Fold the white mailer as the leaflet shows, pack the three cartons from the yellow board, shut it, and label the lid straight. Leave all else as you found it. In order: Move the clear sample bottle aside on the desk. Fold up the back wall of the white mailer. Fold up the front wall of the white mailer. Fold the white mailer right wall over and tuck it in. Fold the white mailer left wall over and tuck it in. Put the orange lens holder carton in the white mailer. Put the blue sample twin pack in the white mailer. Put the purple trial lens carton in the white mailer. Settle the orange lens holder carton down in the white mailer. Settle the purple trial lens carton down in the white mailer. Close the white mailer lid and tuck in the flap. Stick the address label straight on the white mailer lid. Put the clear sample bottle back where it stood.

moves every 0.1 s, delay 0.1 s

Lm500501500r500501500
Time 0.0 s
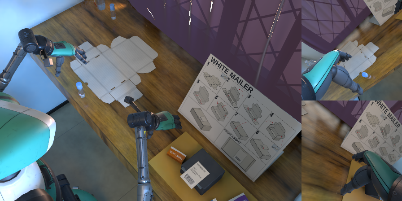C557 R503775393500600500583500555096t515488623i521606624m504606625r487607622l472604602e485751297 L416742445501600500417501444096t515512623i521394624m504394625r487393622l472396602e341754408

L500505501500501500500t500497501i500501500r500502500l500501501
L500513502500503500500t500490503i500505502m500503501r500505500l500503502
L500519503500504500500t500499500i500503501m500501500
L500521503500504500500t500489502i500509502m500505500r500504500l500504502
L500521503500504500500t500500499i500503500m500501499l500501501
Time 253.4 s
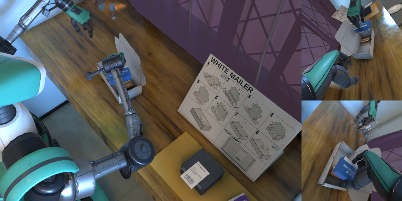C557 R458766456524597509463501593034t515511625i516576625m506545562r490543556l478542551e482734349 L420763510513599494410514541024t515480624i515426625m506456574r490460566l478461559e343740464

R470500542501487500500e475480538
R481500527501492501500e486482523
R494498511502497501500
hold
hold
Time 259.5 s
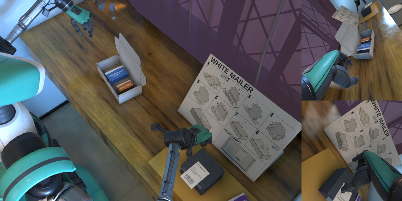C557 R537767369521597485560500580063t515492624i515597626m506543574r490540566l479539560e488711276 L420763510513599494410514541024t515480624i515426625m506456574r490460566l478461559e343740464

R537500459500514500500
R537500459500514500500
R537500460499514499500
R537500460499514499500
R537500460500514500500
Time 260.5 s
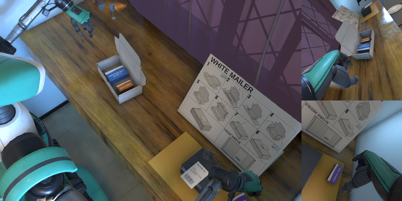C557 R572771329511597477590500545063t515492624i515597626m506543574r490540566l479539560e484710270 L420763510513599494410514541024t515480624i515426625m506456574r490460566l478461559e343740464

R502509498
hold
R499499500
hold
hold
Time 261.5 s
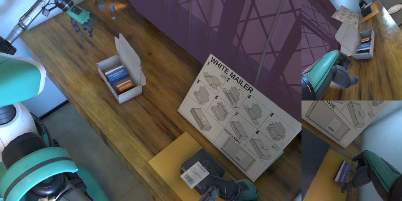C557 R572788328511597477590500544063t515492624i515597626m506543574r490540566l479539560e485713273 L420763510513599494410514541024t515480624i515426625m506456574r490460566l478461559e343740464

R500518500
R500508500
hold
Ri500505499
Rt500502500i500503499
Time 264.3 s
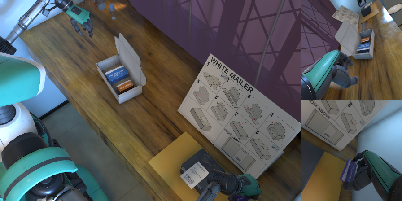C557 R571773329512597477589499545049t514503624i515590626m507544564r490541557l479540552e484711270 L420763510513599494410514541024t515480624i515426625m506456574r490460566l478461559e343740464

R474483529500490501500
R468492535500488501500r499501499l500501499e501496501
R464498539500487500500e503497504
R464499541500487500500
R463500541500486500500
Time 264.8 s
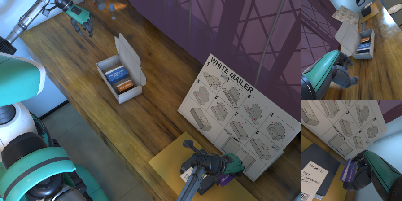C557 R556767346516597480579500561049t514503624i515590626m507545563r490542556l478542551e483709269 L420763510513599494410514541024t515480624i515426625m506456574r490460566l478461559e343740464

R463500541500486500500
R463500541500486501500
R463500540500486501500
R463499540500486500500
R464499540500486500500e510502518
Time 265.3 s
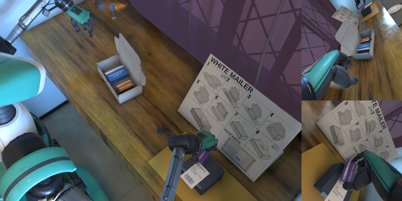C557 R538767367521597484561500579049t514503624i515590626m507545563r490542556l478542551e487710274 L420763510513599494410514541024t515480624i515426625m506456574r490460566l478461559e343740464

R464499541500486500500e511502522
R463500541500486501500e511502524
R463500540500486501500
R463499540501486500500
R464499540501486500500
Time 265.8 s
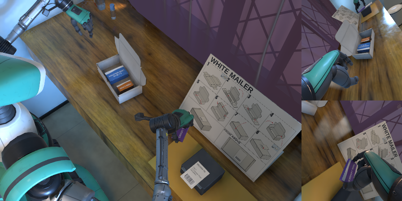C557 R519766389524597489540501592049t514503624i515590626m507545563r490542556l478542551e492712286 L420763510513599494410514541024t515480624i515426625m506456574r490460566l478461559e343740464

R464499540500487500500
R464500540500487500500
R463500540500486500500e506502535
R463499540501486500500e504501537
R464498540501486500500e502502538
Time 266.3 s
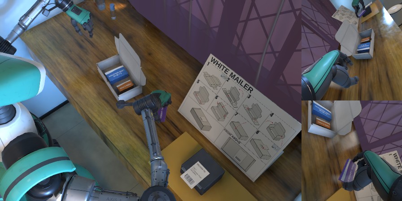C557 R501766410526596495516501599049t514503624i515590626m507545563r490542556l478542551e496715303 L420763510513599494410514541024t515480624i515426625m506456574r490460566l478461559e343740464

R464499540501486501500e500503539
R464500540500486500500
R464499540500486500500
R464499540501486500500
R463499540501486500500
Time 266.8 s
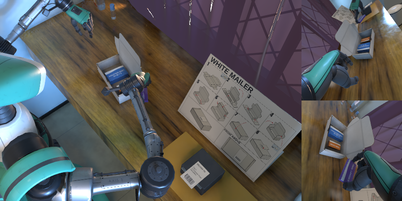C557 R482766432526597502491501600049t514503624i515590626m507545563r490542556l478542551e496716323 L420763510513599494410514541024t515480624i515426625m506456574r490460566l478461559e343740464

R463499540501487500500e487500542
R464499541501487500500e484498542
R464499540501486500500
R464499540500486500500
R464499540501486500500
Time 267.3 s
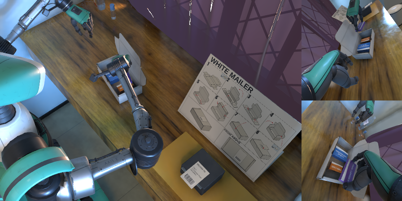C557 R464766454525597508467501594049t514503624i515590626m507545563r490542556l478542551e489716345 L420763510513599494410514541024t515480624i515426625m506456574r490460566l478461559e343740464

R464499541501486500500
R467499538501487500500
R479499524501492500500t500518500r500501500
hold
R501500500
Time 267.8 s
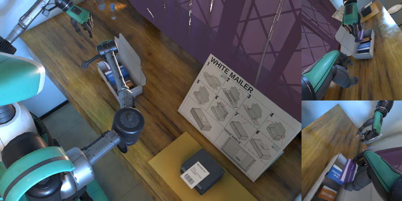C557 R449766471523597513449501586049t514503624i515590626m507545563r490542556l478542551e475717364 L420763510513599494410514541024t515480624i515426625m506456574r490460566l478461559e343740464

hold
R502503500
R509518505e497505502
R516535510e491513505
R514543509e489518505
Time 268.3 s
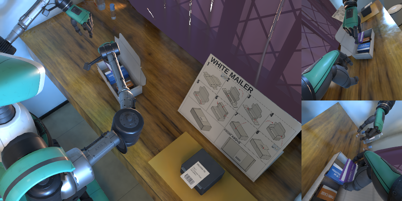C557 R451771472523596513449500586049t514503624i515590626m507545563r490543556l478542551e475718364 L420763510513599494410514541024t515480624i515426625m506456574r490460566l478461559e343740464

R508541504
R503531501
R500520500t500514500i501486500
R499510500t500505500i500495500
R500503500500500500500t500499500i500501500
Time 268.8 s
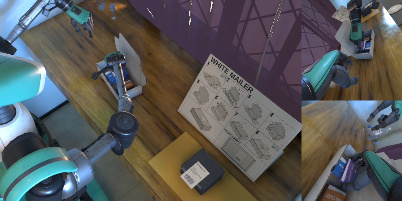C557 R454787474522597513449500586049t514503624i515590625m507545563r490543556l478542551e470726366 L420763510513599494410514541024t515480624i515426625m506456574r490460566l478461559e343740464

Rt500499500i500501500
Rt500499500i500502500
Rt500498500i500502500
Rt500495500i500505500m500500502r500499501l500499501
Rt501495500m500499506r500499502l501497503
Rt501497500m500498507r500498506l500499504
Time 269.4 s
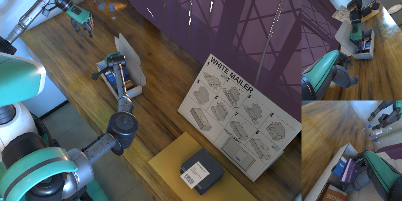C557 R454787474522597513449500586056t513499624i514594625m507545563r490543556l478542551e470727366 L420763510513599494410514541024t515480624i515426625m506456574r490460566l478461559e343740464

Rm500499507r500499504l501499503
Rm500500505l501500506
Rm500501504r500498503l501499504
Rr500498503l500500504
Rt501501500r500499503l500500502
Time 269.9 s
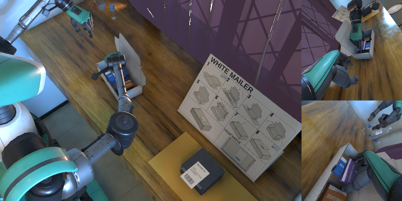C557 R454787474522597513449500586060t514496624i514597625m507543573r490540562l479539558e470727366 L420763510513599494410514541024t515480624i515426625m506456574r490460566l478461559e343740464

hold
R499496499r500501501
R495478496r500501501
R491461493r500501501
R492468494
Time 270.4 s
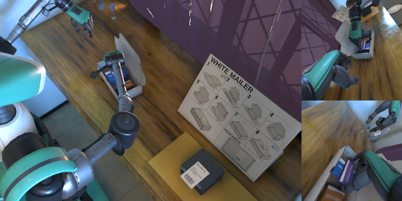C557 R453782473522597513449500586059t515497624i514597625m506544574r490540565l479539560e471726365 L420763510513599494410514541024t515480624i515426625m506456574r490460566l478461559e343740464

Rr500500501
hold
hold
hold
R505500478498501504500t500502500i501498500e517499483 L507501499496493502500t500498500i500503500
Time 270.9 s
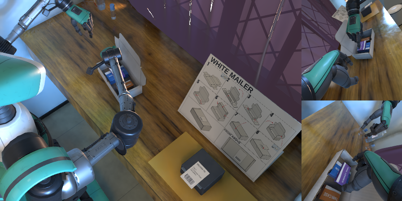C557 R451776472522597513449500586059t515497624i514597625m506544574r490540566l479539560e474722364 L420763510513599494410514541024t515480624i515426625m506456574r490460566l478461559e343740464

R510500457495502509500t500508501i501493501r500500499 L515502499493486504500t501493499i501507499
R514501450494503510500t500504500i501498500r500501500 L520503498491483505500t500498500i500502500
R512502458495502509500t500505500i500495500r500501500 L520503499491483505500t500496500i500503500
R507504476496501506500t500501500i500499500r500500501 L518504500491483505500t500494499i500507499m500500499l501500499
R503504492t500511501i500489501m500500499r500500499l500500499 L517504501492483504500t500500501i500501500m500501500l501500500
